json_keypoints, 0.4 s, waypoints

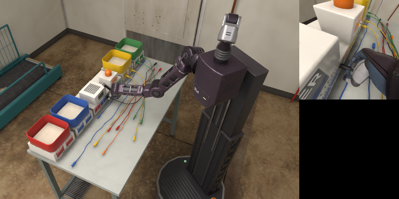R 385 -556 28, 45 -23 -86, -78 -58 -25, 3, tips 14 26 91, 15 46 93, 6 38 53, -9 37 46, -19 35 43. Base. Camera 791 651 1262, -36 -61 -70, -88 48 4
{"arm": {"points": [330.8, -527.8, 132.0, 393.4, -549.1, 31.2, 375.7, -562.3, 25.6], "thumb": [13.6, 26.4, 90.7], "index": [15.4, 45.9, 92.8], "middle": [5.5, 37.7, 52.6], "ring": [-8.7, 36.6, 46.5], "little": [-18.6, 35.2, 42.9]}, "base": [0.0, 0.0, 0.000]}

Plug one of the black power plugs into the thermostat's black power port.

{"arm": {"points": [329.7, -526.9, 131.7, 391.1, -549.0, 30.6, 375.6, -560.6, 25.6], "thumb": [14.1, 32.3, 88.8], "index": [16.4, 39.9, 89.7], "middle": [5.5, 37.7, 52.5], "ring": [-8.8, 36.8, 46.2], "little": [-18.6, 35.2, 41.9]}, "base": [0.0, -0.1, 0.000]}
